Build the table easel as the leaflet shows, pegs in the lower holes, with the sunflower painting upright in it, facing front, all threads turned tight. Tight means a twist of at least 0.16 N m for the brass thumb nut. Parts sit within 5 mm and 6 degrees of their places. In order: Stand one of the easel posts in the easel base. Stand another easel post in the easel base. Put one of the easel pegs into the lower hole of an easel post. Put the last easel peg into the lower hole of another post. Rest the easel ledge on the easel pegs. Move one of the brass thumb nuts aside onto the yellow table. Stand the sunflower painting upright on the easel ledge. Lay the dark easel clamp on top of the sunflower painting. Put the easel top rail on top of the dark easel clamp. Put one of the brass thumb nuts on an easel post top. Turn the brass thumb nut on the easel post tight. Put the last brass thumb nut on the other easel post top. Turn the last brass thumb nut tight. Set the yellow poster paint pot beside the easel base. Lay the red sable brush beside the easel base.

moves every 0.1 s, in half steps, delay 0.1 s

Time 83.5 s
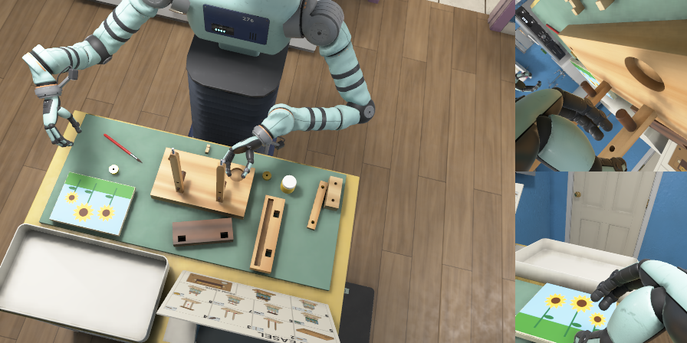C566 R400786393553579469465487407033t513516604i520562605m506562605e401804480 L512801376483521404597485480029t512482604i520440605m505440605e608804437

L531462490523484521500e499504504
L531462490523484523500e498504502
L531466492523484523500
L531468492523484523500
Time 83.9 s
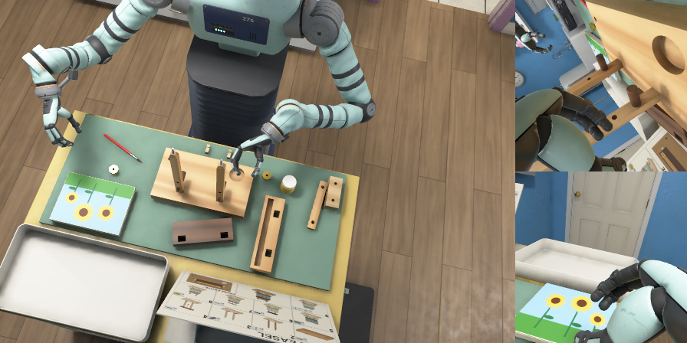C566 R400786393553579469465487407033t513516604i520562605m506562605e401804480 L519794374490537408599505491029t512482604i520440605m505440605e609804437

L531470490523482523500
L531474490523482521500
L531476490523484521500
L531478490523484523500
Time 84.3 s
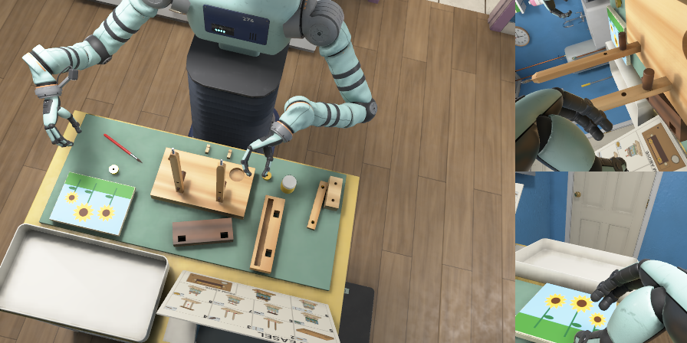C566 R400786393553579469465487407033t513516604i520562605m506562605e401804480 L526789372494552415597522506029t512482604i520440605m505440605e609803437

L531482490523484523500
L531484492523484523500
L533486491523484521500
L533490489523484521500
